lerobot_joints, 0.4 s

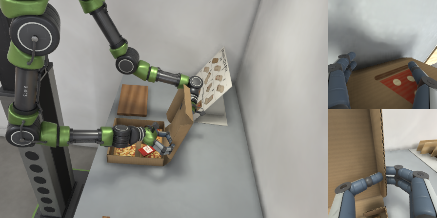R joints -19 -22 102 71 -15 24, 513 -109 961, 95 -13 -28, -12 -99 6, 0, tips 0 -7 127, 12 9 130, -12 9 130. L joints 0 22 58 67 -93 90, 548 58 896, -19 -46 -87, 5 -89 46, 118, tips 0 68 145, 12 -67 147, -12 -67 147. Torso joints 746. Base. Camera 442 -905 1828, 1 77 -64, 99 7 9
{"right_j1.pos": -19.0, "right_j2.pos": -22.4, "right_j3.pos": 102.2, "right_j4.pos": 71.0, "right_j5.pos": -14.8, "right_j6.pos": 23.9, "right_grip.pos": 0, "right_thumb_x.pos": 0.0, "right_thumb_y.pos": -6.9, "right_thumb_z.pos": 126.7, "right_index_x.pos": 11.5, "right_index_y.pos": 8.6, "right_index_z.pos": 129.7, "right_middle_x.pos": -11.5, "right_middle_y.pos": 8.5, "right_middle_z.pos": 130.4, "left_j1.pos": 0.3, "left_j2.pos": 21.7, "left_j3.pos": 58.5, "left_j4.pos": 67.3, "left_j5.pos": -92.9, "left_j6.pos": 90.0, "left_grip.pos": 94, "left_thumb_x.pos": 0.0, "left_thumb_y.pos": 68.2, "left_thumb_z.pos": 145.3, "left_index_x.pos": 11.5, "left_index_y.pos": -66.9, "left_index_z.pos": 146.9, "left_middle_x.pos": -11.5, "left_middle_y.pos": -67.0, "left_middle_z.pos": 146.9, "t1.pos": 746.5, "forward.pos": 0.0, "left.pos": 0.0, "turn_left.pos": 0.0}

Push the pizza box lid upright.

{"right_j1.pos": -19.1, "right_j2.pos": -22.4, "right_j3.pos": 102.2, "right_j4.pos": 70.9, "right_j5.pos": -14.7, "right_j6.pos": 24.0, "right_grip.pos": 0, "right_thumb_x.pos": 0.0, "right_thumb_y.pos": -0.4, "right_thumb_z.pos": 123.2, "right_index_x.pos": 11.5, "right_index_y.pos": 1.6, "right_index_z.pos": 125.7, "right_middle_x.pos": -11.5, "right_middle_y.pos": 0.5, "right_middle_z.pos": 125.4, "left_j1.pos": 0.0, "left_j2.pos": 22.1, "left_j3.pos": 56.9, "left_j4.pos": 66.7, "left_j5.pos": -93.1, "left_j6.pos": 90.9, "left_grip.pos": 93, "left_thumb_x.pos": 0.0, "left_thumb_y.pos": 67.9, "left_thumb_z.pos": 145.4, "left_index_x.pos": 11.5, "left_index_y.pos": -66.9, "left_index_z.pos": 146.9, "left_middle_x.pos": -11.5, "left_middle_y.pos": -66.9, "left_middle_z.pos": 146.9, "t1.pos": 746.5, "forward.pos": 0.1, "left.pos": 0.0, "turn_left.pos": 0.0}
